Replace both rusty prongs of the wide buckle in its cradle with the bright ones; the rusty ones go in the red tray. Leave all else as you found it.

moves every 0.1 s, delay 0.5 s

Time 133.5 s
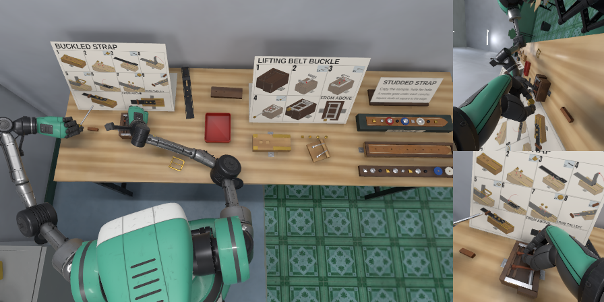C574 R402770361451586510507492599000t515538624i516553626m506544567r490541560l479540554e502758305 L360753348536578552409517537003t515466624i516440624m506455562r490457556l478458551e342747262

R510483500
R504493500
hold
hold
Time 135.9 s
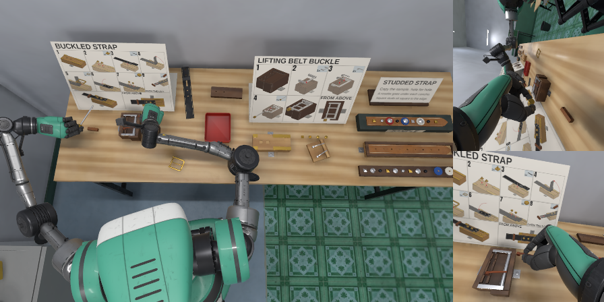C574 R428761362456586524535492593000t515538624i516553626m506544566r490541559l479540554e521742309 L360753348536578552409517537003t515466624i516440624m506455562r490457556l478458551e343747262

R555501500500518499500e528500489
R555502500499518499500e527500488
R555503500499518499500e527500487
R555505500499518499500e526500486
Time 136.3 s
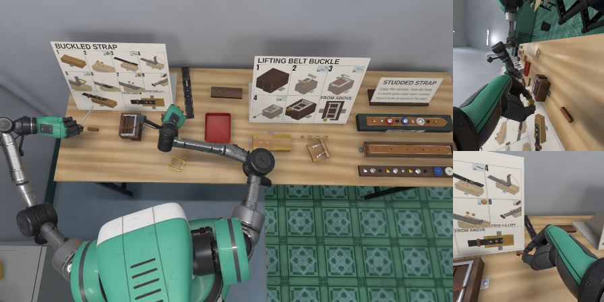C574 R448761362462587532554492584000t515538624i516553626m506544566r490541559l479540554e533743306 L360753348536578552409517537003t515466624i516440624m506455562r490457556l478458551e342746262

R555505500499517499500
R553508500499517499500
R547512500500516499500
R531519500500510499500
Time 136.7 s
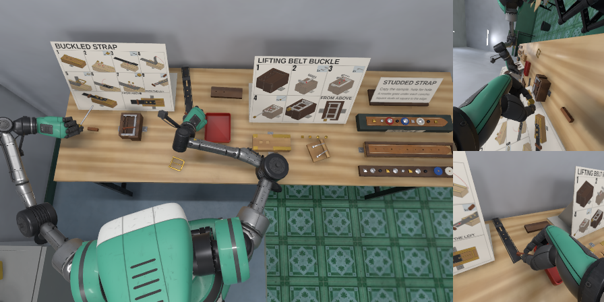C574 R471762362472587540573493568000t515538624i516553626m506544566r490541559l479540554e545743301 L360753348536578552409517537003t515466624i516440624m506455562r490457556l478458551e343747262

R513525500
R503519500500501500500
R501507500500501500500
hold
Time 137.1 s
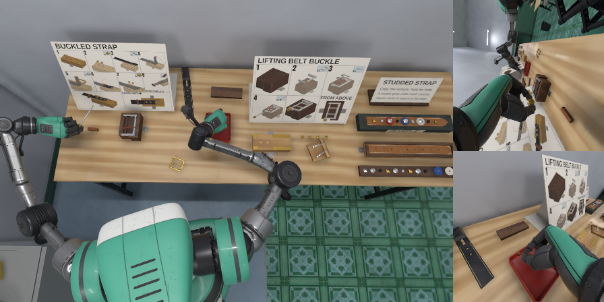C574 R494766363484588545588492547000t515538624i516553626m506544566r490541559l479540554e555744294 L360753348536578552409517537003t515466624i516440624m506455562r490457556l478458551e342747262

hold
hold
R499505499e500498500
R499509499
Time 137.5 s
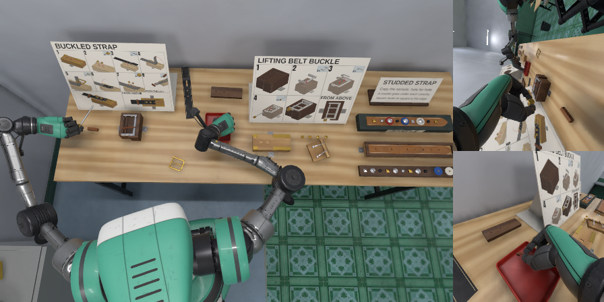C574 R496773363485588545589492545000t515538624i516553626m506544566r490541559l479540554e557746292 L360753348536578552409517537003t515466624i516440624m506455562r490457556l478458551e342747262

R499512499
R499512498
R499511498
R499510498
R499507499
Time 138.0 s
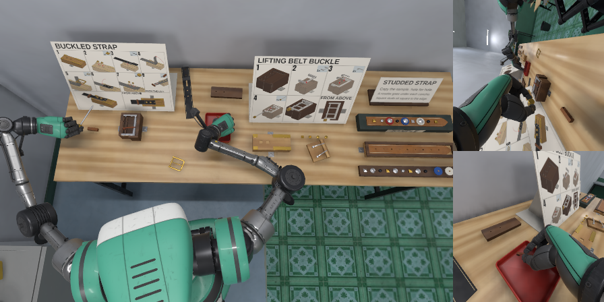C574 R496775363485588545589492545000t515538624i516553626m506544566r490541559l479540554e557746292 L360753348536578552409517537003t515466624i516440624m506455562r490457556l478458551e343746262

hold
hold
hold
Rt501503499i501497499
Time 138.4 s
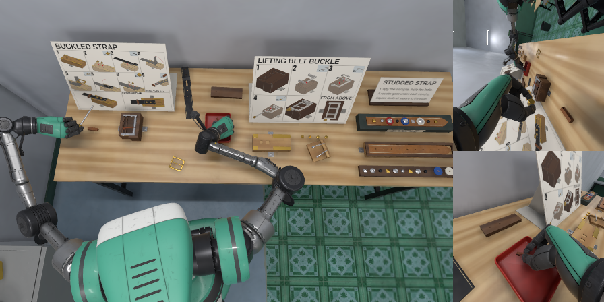C574 R495780362485588545589492545000t515538624i516553626m506544566r490541559l479540554e557748292 L360753348536578552409517537003t515466624i516440624m506455562r490457556l478458551e343746262

Rt500501500i500499500 Lt502485495i502512496
Rt500499500i500501500
Rt500498500i500501500
Rt500498500i500502500
Rt500497500i499503500
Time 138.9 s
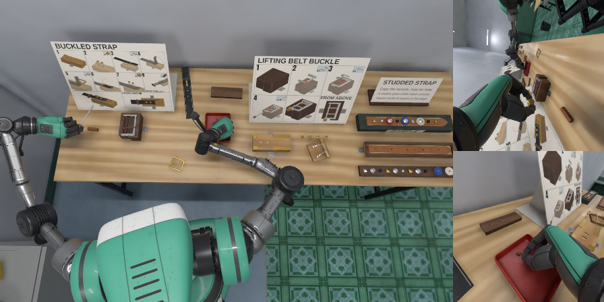C574 R495780362485588545589492545000t515538624i517553626m506544566r490541559l479540554e556748292 L360753348536578552409517537003t515466624i516440624m506455562r490457556l478458551e343746262

Rt500496500i499507500m500500502r500500502l500500502
Rt500497500r500500503l500499504
Rm500500502r500500504l500499504
Rm500500502r499500503
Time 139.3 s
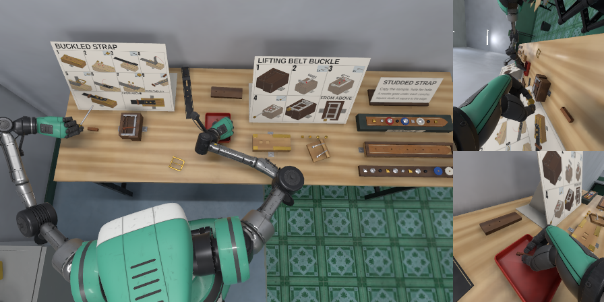C574 R495780362485588545589492545000t515536624i517555626m506544566r490541559l479540554e556748292 L360753348536578552409517537003t515465624i516440624m506455562r490457556l478458551e343746262

R500494499m500500502l500500502
R500483499i500500499m500500502r500500502
R496471500500499500500m500500502
R491462499500497500500m500500502e495486508
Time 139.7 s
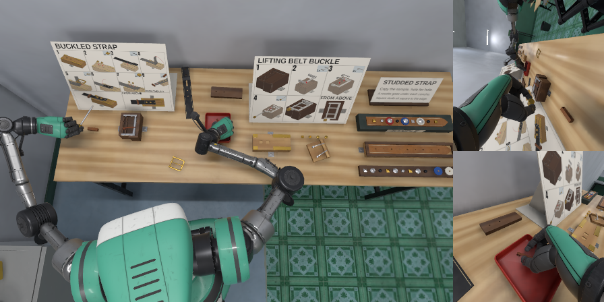C574 R495780362485588545589492545005t515532624i516561626m506544568r491541562l479539557e556748292 L360753348536578552409517537003t515465624i516440624m506455562r490457556l478458551e343746262

R478464497499492501500m500500502r500499501
R462477495498486503500m500500502
R449488494498481504500m500500502
R445493494498479504500e481500513
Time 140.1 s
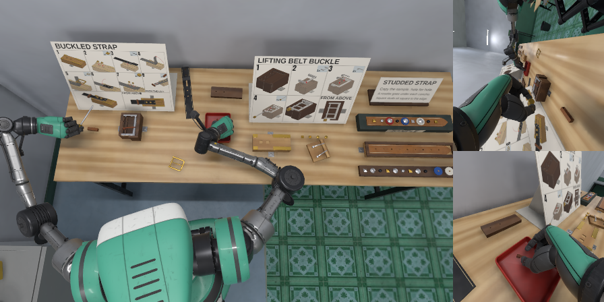C574 R494772362484588545588492546005t515532624i516561625m506544571r490541565l478539559e556746293 L360753348536578552409517537003t515465624i516440624m506455562r490457556l478458551e343746262

R445494494498479504500e479499513
R445495494498480504500e478499513
R444497494498479503500e476501512
R444499494497479503500e474502512
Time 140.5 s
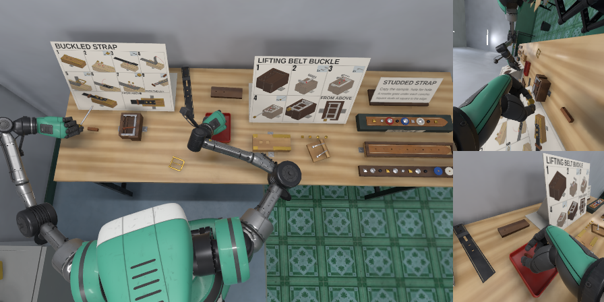C574 R481764360474588540579496561005t515532624i516561625m507544573r490540566l478539559e551744297 L360753348535578552409517537003t515465624i516440624m506455562r490457556l478458551e343746262

R443499494497479503500e473502511
R443500494497479503500e471502510
R443500494497479503500e470500509
R444500494496479503500
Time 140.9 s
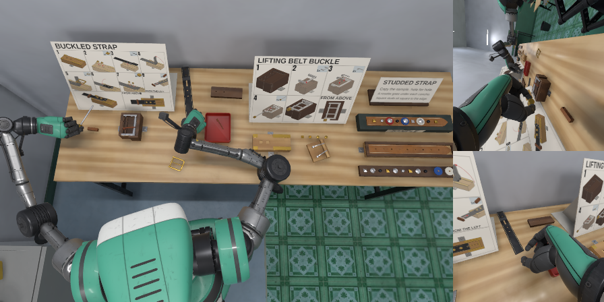C574 R454762357459588525555502583005t515532624i516561625m507544574r490540566l478539559e541743303 L360753348535578552409517537003t515465624i516440624m506455562r490457556l478458551e342747262

R444499495496479502500
R443498495496479502500
R447501495497481502500
R454506496497484502500e469499501
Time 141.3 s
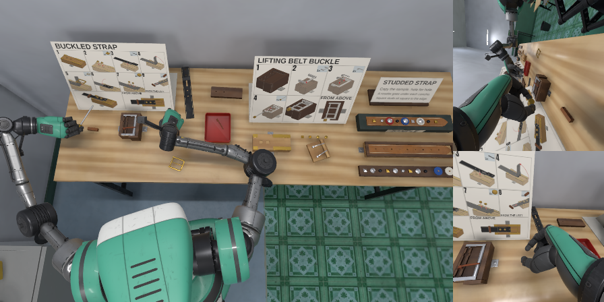C574 R433761354452587509532507595005t515532624i516561625m507544574r490540566l478539559e529744307 L360753348535578552409517537003t515465624i516440624m506455562r490457556l478458551e342746262

R469508497498489502500
R486504499
hold
R501500501
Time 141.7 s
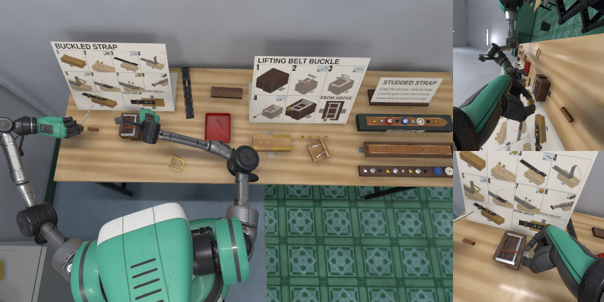C574 R410761351450586490503513599005t515532624i516561625m507544574r490540566l478539559e513743310 L360753348535578552409517537003t515465624i516440624m506455562r490457556l478458551e342747262

R501500500500500500500
hold
hold
hold
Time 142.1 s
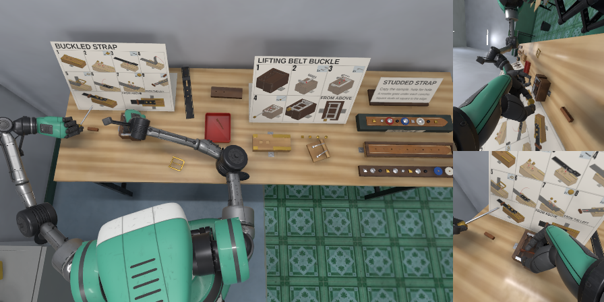C574 R402763350450585483493515599005t515532624i516561625m507544574r490540566l478539559e507743310 L360753348536578552409517537003t515465624i516440624m506455562r490457556l478458551e342747262

R500506506
R500512510
R500515509
R500513506
R500512502
R500510500
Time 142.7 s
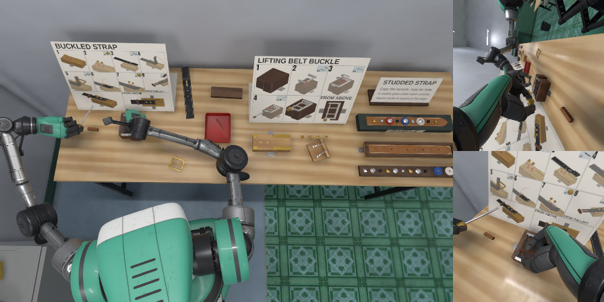C574 R402763350450585483493515599005t515532624i516561625m507544574r490540566l478539559e507744310 L360753348536578552409517537003t515465624i516440624m506455562r490457556l478458551e342747262

hold
R500501500
hold
hold
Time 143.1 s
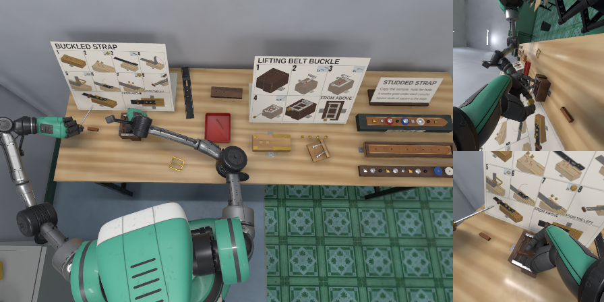C574 R402769354451585483493515599005t515532624i516561625m507544574r490540566l478539559e507746309 L360753348536578552409517537003t515465624i516440624m506455562r490457556l478458551e342747262

Rt500503500i500499500
Rt500505500i500497500
Rt500505500
Rt500505500i500496500
Rt500504500i500496500
Rt500504500i500496500
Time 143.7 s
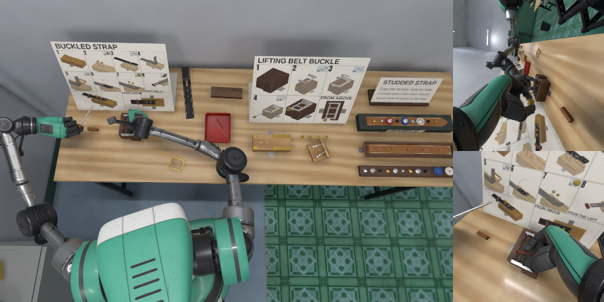C574 R402771354450585483493515599004t515534624i516561625m507544574r490540566l478539559e507747309 L360753348536578552409517537003t515465624i516440624m506455562r490457556l478458551e342747262

Rt500505500i501496500
Rt500503499i500497499
Rt501505498i501495498m500500497r500500497l501500498
R500498500
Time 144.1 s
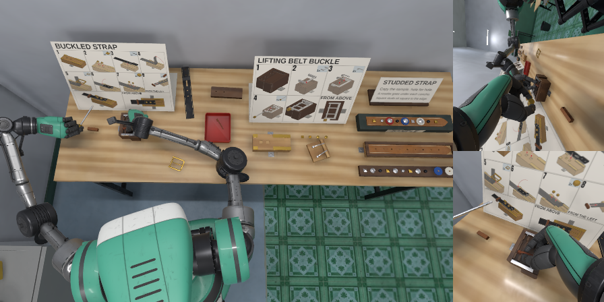C574 R402771354450585483493515599000t515539625i516557625m507544574r490540566l478539559e507747309 L360753348536578552409517537003t515465624i516440624m506455562r490457556l478458551e342747262

R500497500t500507498i501493498m500500497r500500497l501500497
Rt500507498m500500497r500500497
R500498499m500500497l500500498
hold
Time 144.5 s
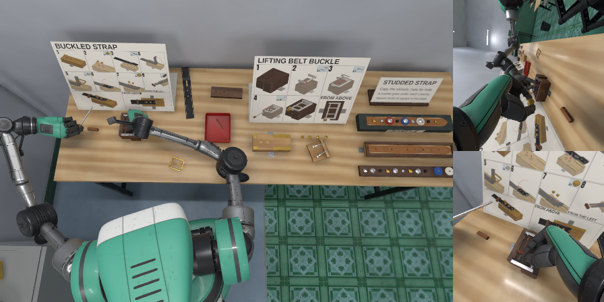C574 R402771354450585483493515599000t515540625i516556625m507544573r490540565l479539559e507747309 L360753348536578552409517537003t515465624i516440624m506455562r490457556l478458551e342747262

Rt501507498m500500497r500501498l500501498
hold
hold
R500493500r499501499
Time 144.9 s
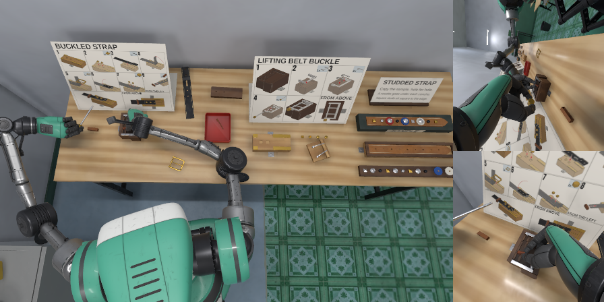C574 R402771354450585483493515599000t515540625i516555625m507544569r490540561l479539556e507747309 L360753348536578552409517537003t515465624i516440624m506455562r490457556l478458551e342747262

R502485500
R510478500500503500500
R520477499500507500500e515489502
R536484499500513500500e528493501
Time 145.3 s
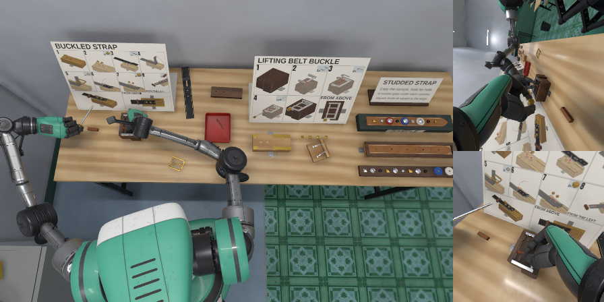C574 R402770354450585483493515599000t515541625i516555626m507544566r490541560l479540554e507746309 L360753348536578552409517537003t515465624i516440624m506455562r490457556l478458551e342747262

R549493498500517499500
R557500497500519499500
R557500497500519499500
R557501497499520499500
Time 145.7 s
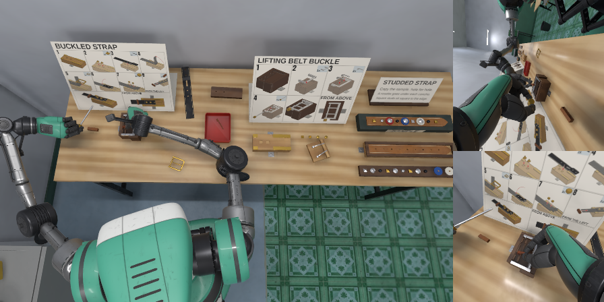C574 R406763354450585486497515599000t515541625i516555626m507544566r490541559l479540554e509743310 L360753348536578552409517537003t515465624i516440624m506455562r490457556l478458551e342747262

R557500497499520499500e536499490
R557500498499520499500e536497489
R557500498499520499500e534497487
R556502498499520498500
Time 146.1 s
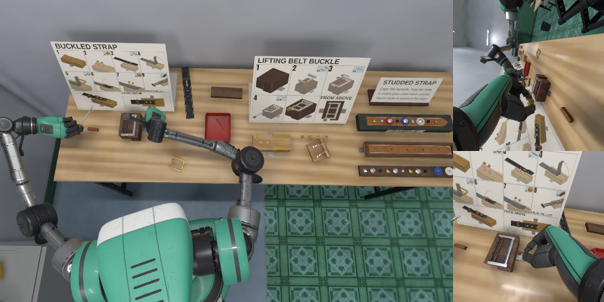C574 R427761354448585499523514596000t515541625i516555626m507544566r490541559l479540554e525744308 L360753348536578552409517537003t515465624i516440624m506455562r490457556l478458551e343747262

R556503498499519498500
R556506497499519499500
R556507497499520499500
R554509498499520499500e528496480
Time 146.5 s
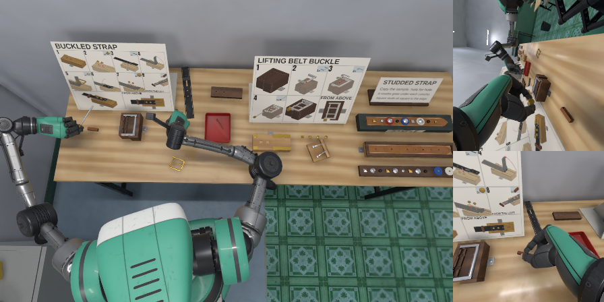C574 R450762353450586513549515586000t515541625i516555626m507544566r490541559l479540554e540744303 L360753348536578552409517537003t515465624i516440624m506455562r490457556l478458551e342747262

R549512498499518499500
R533520499499511499500
R515527499499505500500
R504520500
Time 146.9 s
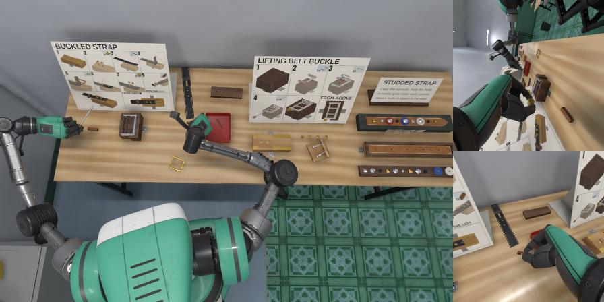C574 R473763353457586526571515569000t515541625i516555626m507544566r490541559l479540554e553745295 L360753348536578552409517537003t515465624i516440624m506455562r490457556l478458551e342747262

R500508500
R500500500500500499500
hold
hold
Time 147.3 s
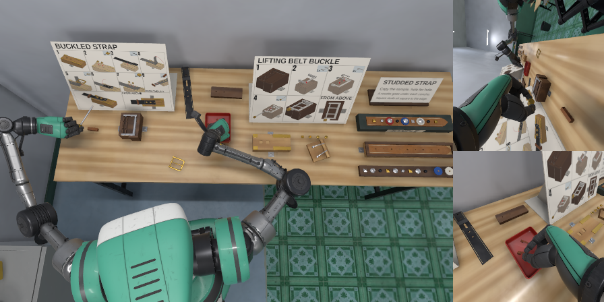C574 R488771353462587532582516556000t515541625i516555626m507544566r490541559l479540554e561745289 L360753348536578552409517537003t515465624i516440624m506455562r490457556l478458551e342747262

hold
R500506500
R500513499
R501517499
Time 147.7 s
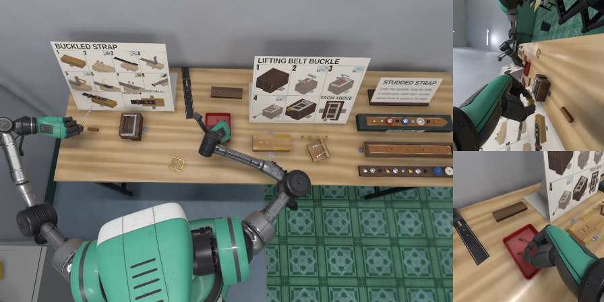C574 R488773353463587532582515555000t515541625i516555626m507544566r490541559l479540554e561746288 L360753348536578552409517537003t515465624i516440624m506455562r490457556l478458551e342747262

R501516499
R501510499
hold
R500499500
hold
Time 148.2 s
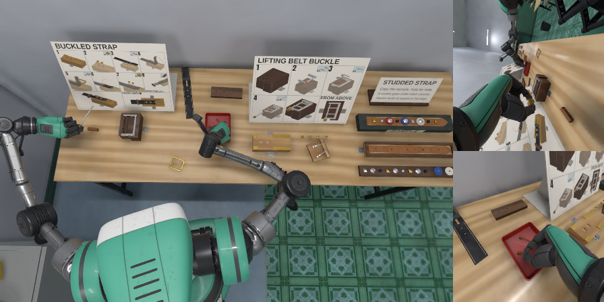C574 R488778353463587532582515555000t515541625i516555626m507544566r490541559l479540554e561747288 L360753348536578552409517537003t515465624i516440624m506455562r490457556l478458551e342747262

Rt502505499i501495499
Rt500502500i500498500
Rt500499500i500501500
hold
